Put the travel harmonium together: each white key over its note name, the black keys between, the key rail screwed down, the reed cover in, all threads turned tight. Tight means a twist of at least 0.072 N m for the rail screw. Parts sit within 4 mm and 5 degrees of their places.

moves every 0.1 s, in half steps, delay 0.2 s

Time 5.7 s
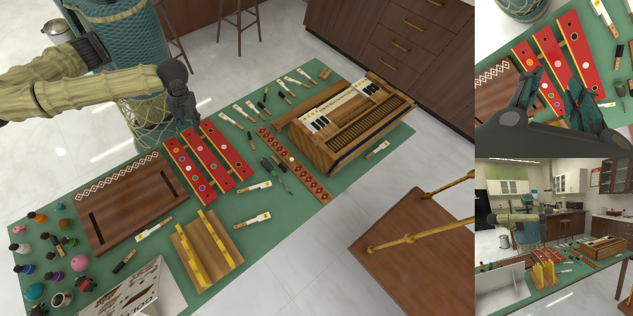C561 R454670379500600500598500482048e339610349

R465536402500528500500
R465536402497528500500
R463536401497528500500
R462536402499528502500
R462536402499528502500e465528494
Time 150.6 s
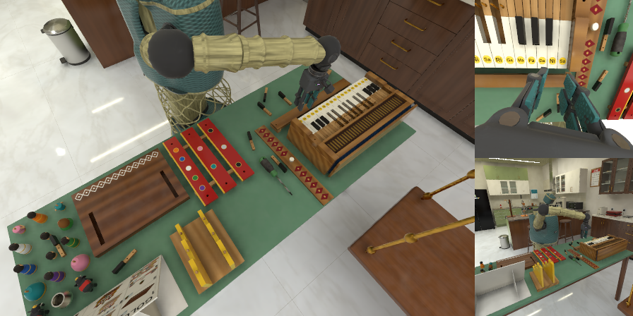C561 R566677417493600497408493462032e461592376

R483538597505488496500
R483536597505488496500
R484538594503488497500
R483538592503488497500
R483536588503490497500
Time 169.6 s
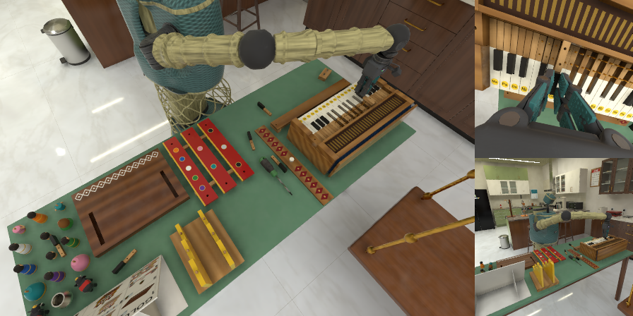C561 R633679436500600500419501441012e515614410

R500510500
R500510500
R500512500
R500512500
R500510500
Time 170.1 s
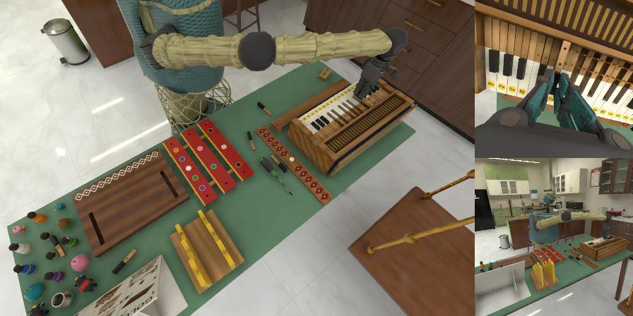C561 R633682436500600500419501441012e516616409

R500510500
R500512500
R498512501
R499510503
R501506502
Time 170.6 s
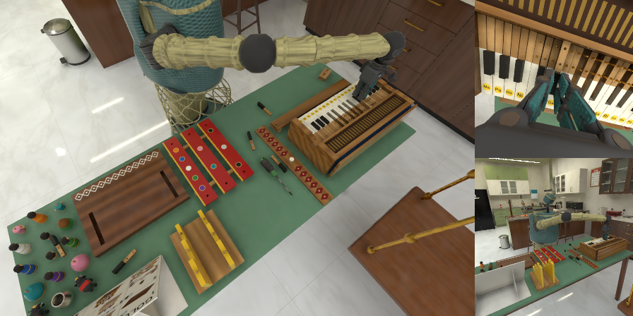C561 R634686436500600500419501441012e516617409

R500504500
hold
hold
hold
R500498500500500500510
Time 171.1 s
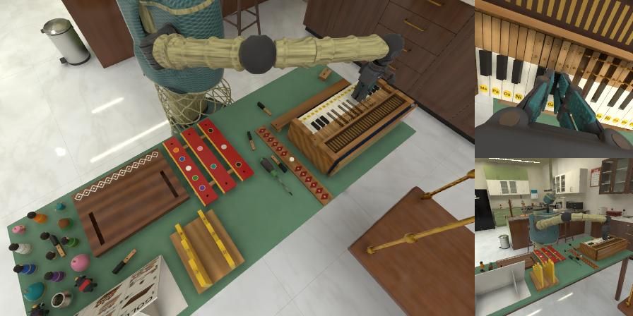C561 R633687436500600500419501441011e516618409

R500498500500500500507
hold
hold
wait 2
R498470501
R490442502
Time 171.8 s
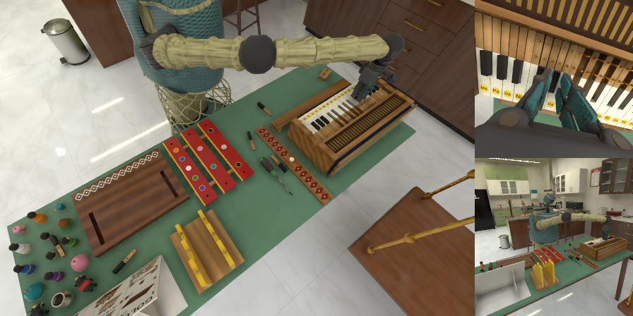C561 R633687436500600500419501441019e516618409

R459438505
R425458508500498500513
R404486510
R398512515501498502500
R396524516
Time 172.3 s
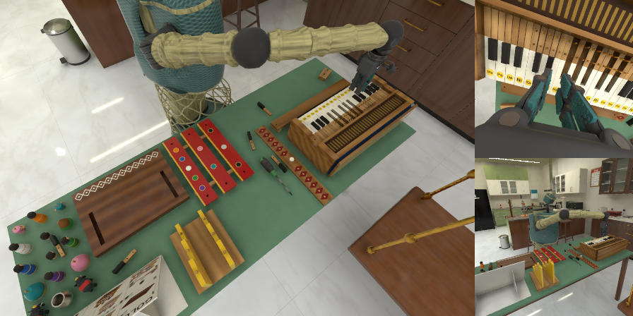C561 R625676437501600500420501441019e508609404

R394528511
R392526511501498502500
R393526513
R395526514
R394528512502498504500
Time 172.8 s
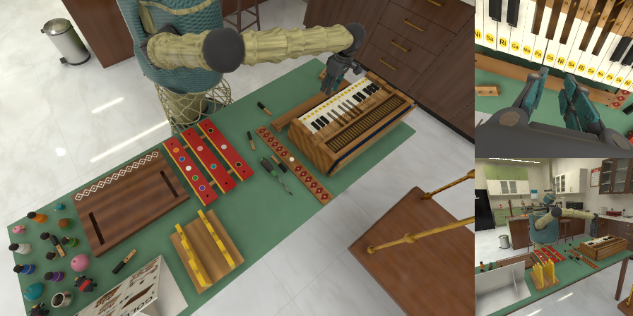C561 R596681440501600500421501439032e489600389

R393528513
R393526515501498502500
R395526514e440496467
R395526514501498502500
R394528513
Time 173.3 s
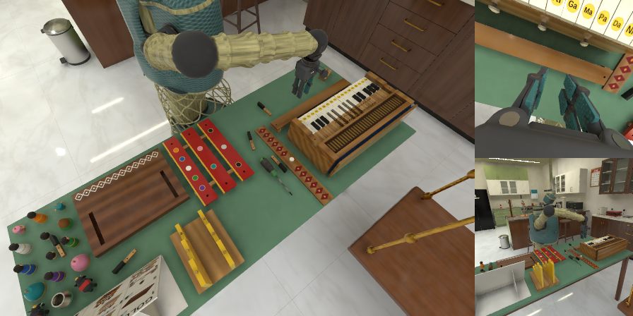C561 R567688444501600500422500438032e471596379

R394526512
R402524514501498502500
R414522513
R434518509e467506484
R455512506
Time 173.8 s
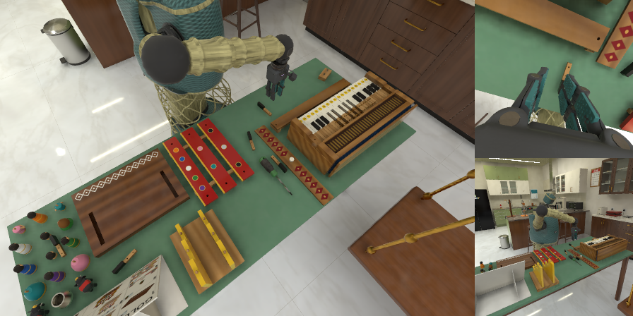C561 R539695447501600500422501437032e455594372

R476506504
hold
hold
hold
hold
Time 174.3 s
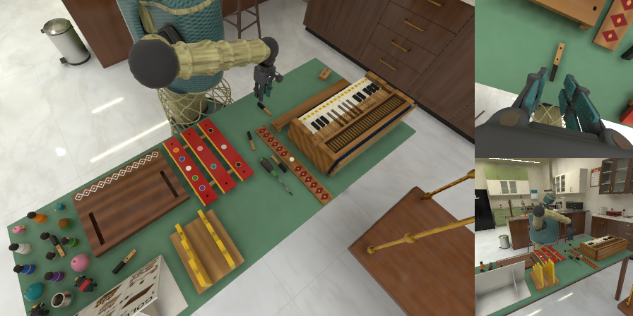C561 R528698448501600500423500437032e449595370

hold
hold
R501524502
R501546502
R501556502
R500554500500498500500
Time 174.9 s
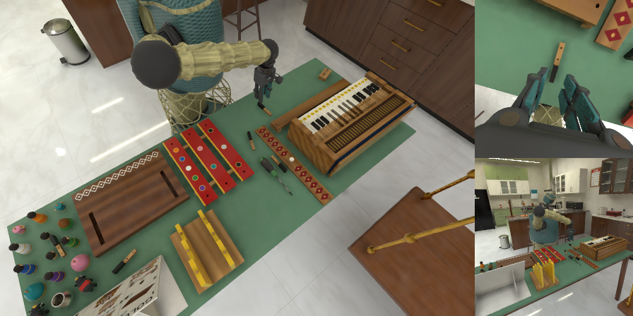C561 R529702449500600500423500437032e450595369

R499544503
R500530500
R500514500
hold
hold
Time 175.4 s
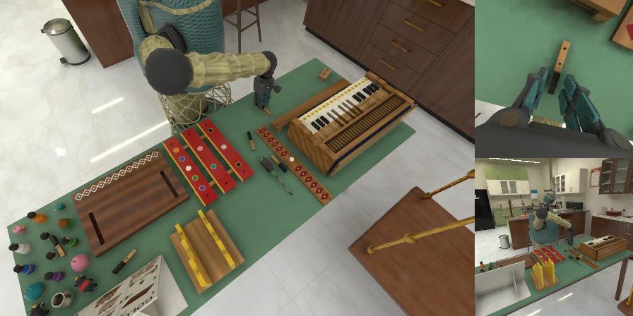C561 R529713448500600500423500436032e457600369

R501500502500500500475
hold
R500500500
hold
hold
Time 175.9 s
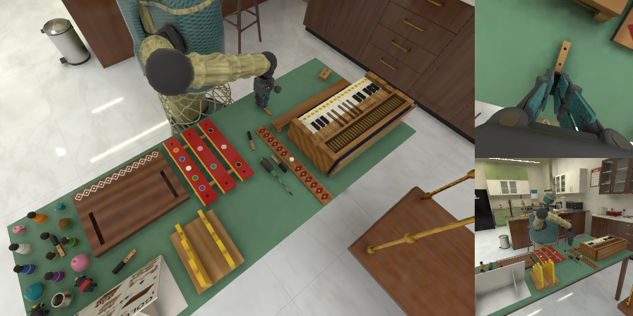C561 R529714449500600500423500436012e457601369

hold
R500470500
R502438499e474480505
R511416500500502500500e470474506
R524410496e476470510
R551420491e498474516
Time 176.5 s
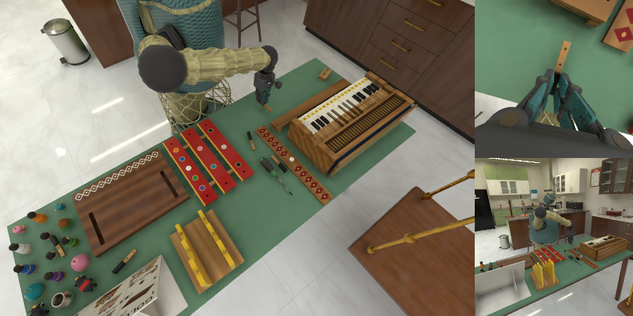C561 R529705448500600500423500436011e454598369

R572434486500502500500e521484519
R591456483e541496519
R598470480500502500500e552502521
R600478479e558506523
R602478480499502498500e558508523
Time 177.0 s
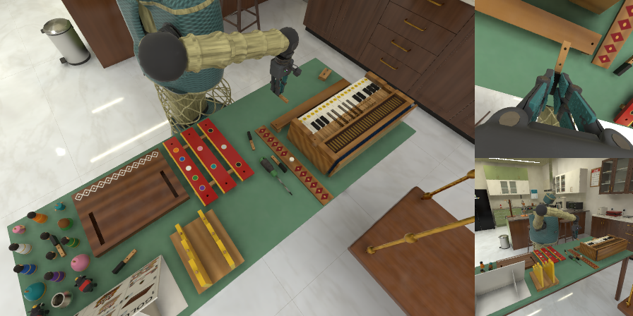C561 R547687445500600501422500437011e455593373

R601478481e559508525
R601478481499502498500e559510527
R601476481e563512530
R601478481
R602478480499502498500
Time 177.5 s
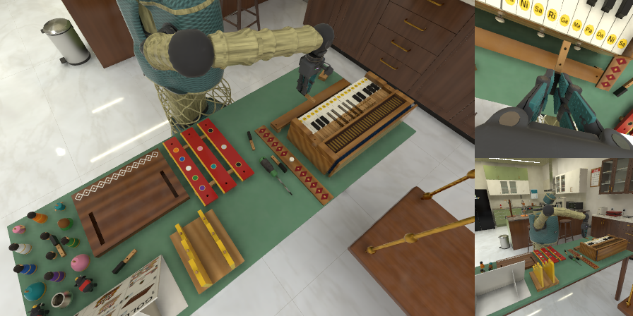C561 R574680440499600501421500439011e471595380

R602478480
R600478479497502499500
R600478479
R602480480498502496500
R601486481
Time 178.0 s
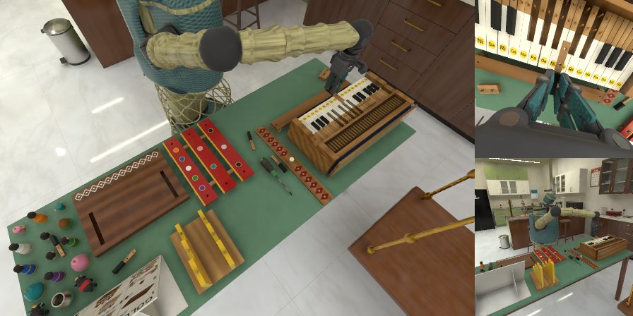C561 R602673434498600501420499440011e489600390

R586508483497502499500
R569528488497502499500
R538538492
R514536496
R500522500
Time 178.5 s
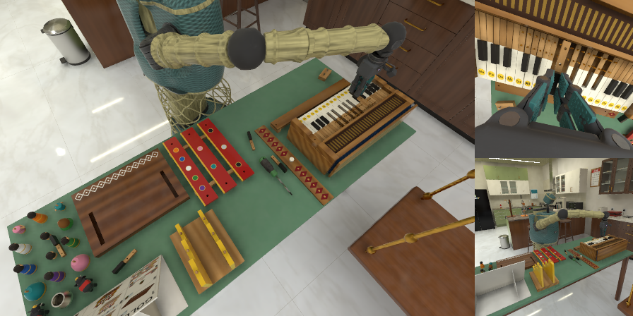C561 R625675430499600501419499441011e507609402

R501508502
hold
R498500501
hold
hold
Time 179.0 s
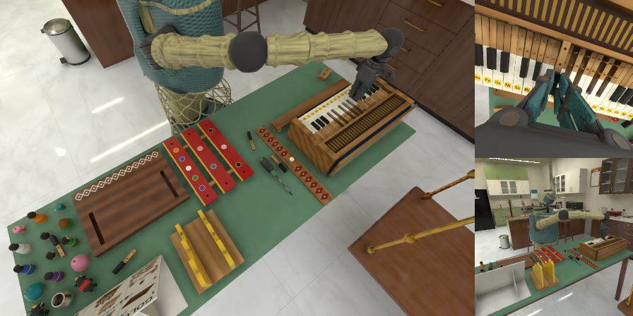C561 R625679430500600500419500441011e509611402

hold
R500500500
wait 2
R500502500
R500506500
R498510501
R498512501
R500510500
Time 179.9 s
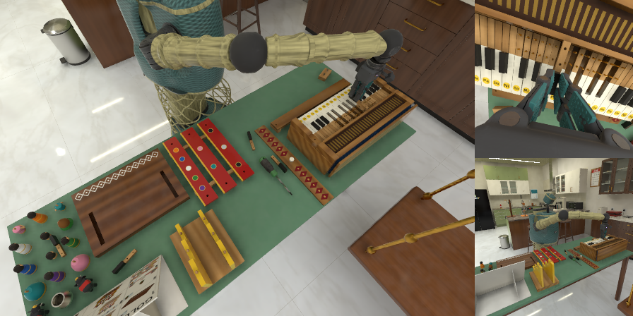C561 R625680430500600500419500441011e508611402

R501510502
R501510502
R500510500
R500510500
R500512500
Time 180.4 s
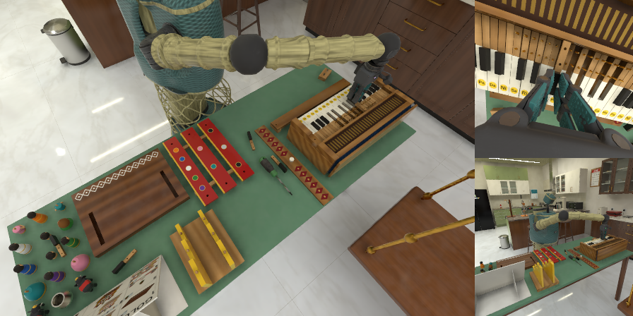C561 R625683430499600500419500441011e509612402

R500512500
R500510500
R500510500
R498510501
R498508501
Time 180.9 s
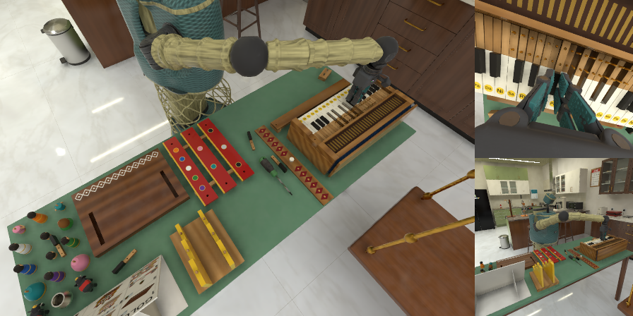C561 R625686430500600500419500441011e509614401

R500504500
hold
hold
hold
R501498502500500500510
R501500502500500500507
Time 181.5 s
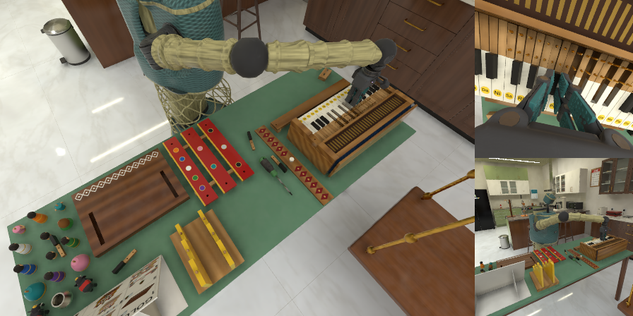C561 R625688430500600500419500441011e509615401

R500500500
hold
hold
hold
R488476498
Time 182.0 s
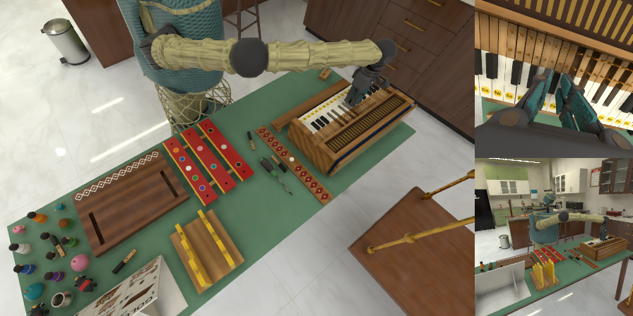C561 R625688430500600501419500441019e509615401

R471454493500502500500
R437454486500506500500
R412472477500508500513
R399486473500508500500
R398492474501508502500
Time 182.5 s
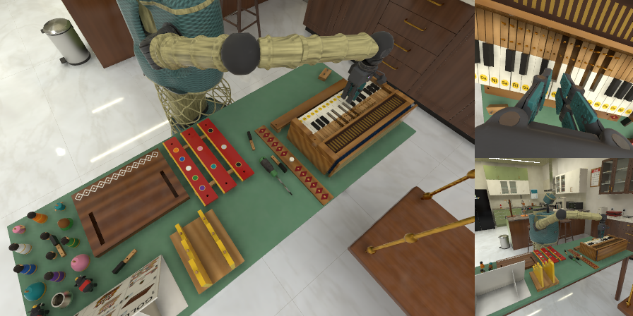C561 R616680428500600500417500444019e503609397

R397494477501510502500
R395494473501510502500
R394492471501508502500
R395494473501508502500
R396494475501510502500e405490456
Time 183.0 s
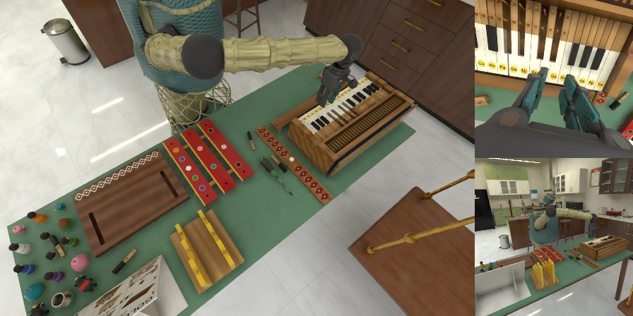C561 R587678420501600500413500451032e478599381

R396494475501510502500
R395494473501508502500
R396494475501508502500
R396494475502508504500
R396494475502510504500
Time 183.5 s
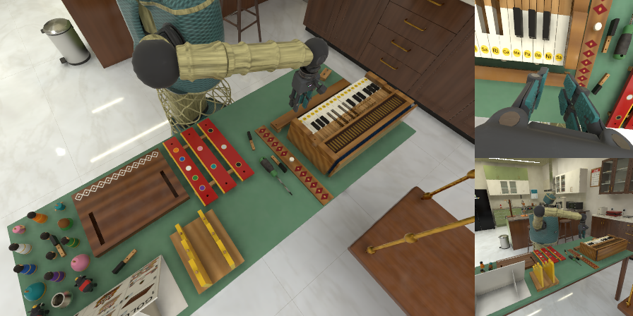C561 R559676413501600500409501458032e451595370

R398494474501510502500
R398494474501508502500e395516478
R396500475501508502500e393524478
R400512475499510503500e398528480
R417540479499510503500
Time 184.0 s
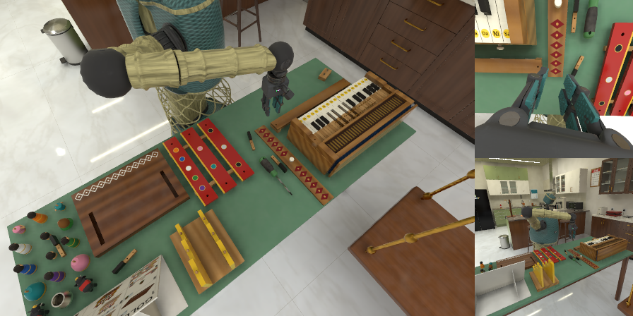C561 R530675406501600500406501466032e422596363

R437570485501508502500
R466584491501508502500
R486582497499508503500
R498564501
R501544502
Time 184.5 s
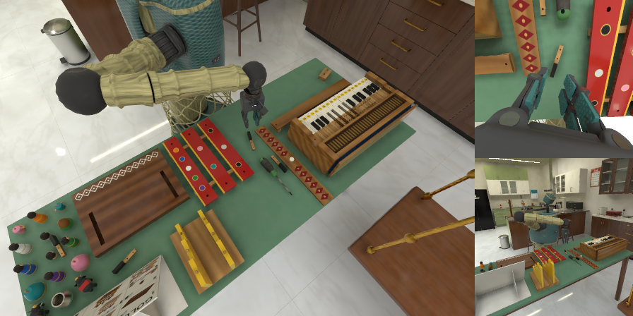C561 R513690401501600500404501474032e403606358

R498522501
R500506500
hold
R502498504
hold
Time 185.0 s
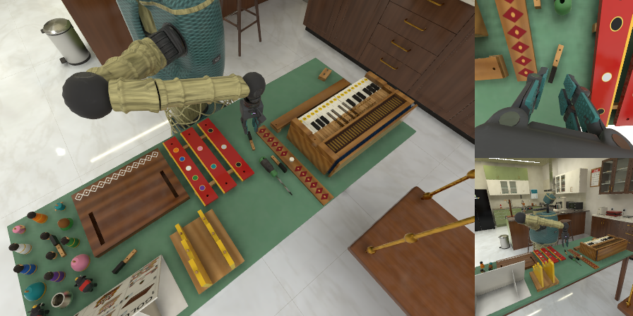C561 R513698401500600500403500475032e406608357

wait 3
R500500500
hold
hold
R501522502500502500492e506514493
R500544504
R500556504
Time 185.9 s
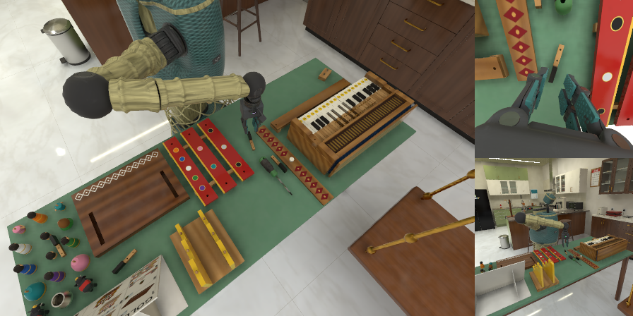C561 R513699401500600500403500475031e406608357

R500554504
R499544503
R500530500
R500514500
hold
